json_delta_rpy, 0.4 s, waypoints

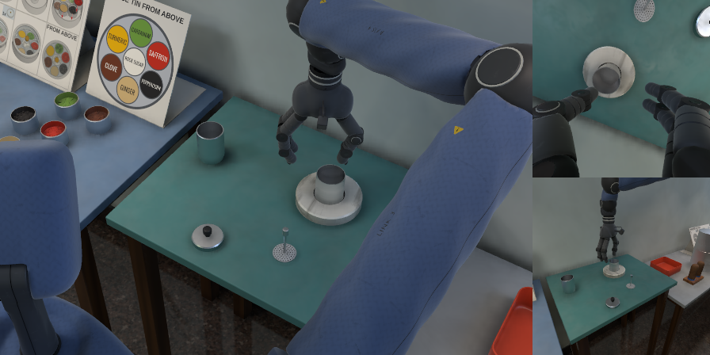R 780 42 124, -1 1 -100, -42 91 1, 77, tips 0 -50 177, 15 49 178, -15 49 178. Base. Camera -199 -440 1150, 60 37 -71, 53 -85 1

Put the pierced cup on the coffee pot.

{"arm": {"position": {"x": -13.5, "y": 160.7, "z": 8.1}, "rotation": {"roll": -0.5, "pitch": 0.0, "yaw": -15.5}, "thumb": {"thumb_x": 0.0, "thumb_y": 0.4, "thumb_z": 0.0}, "index": {"index_x": 0.0, "index_y": 0.0, "index_z": -0.7}, "middle": {"middle_x": 0.0, "middle_y": -0.5, "middle_z": 0.0}}}
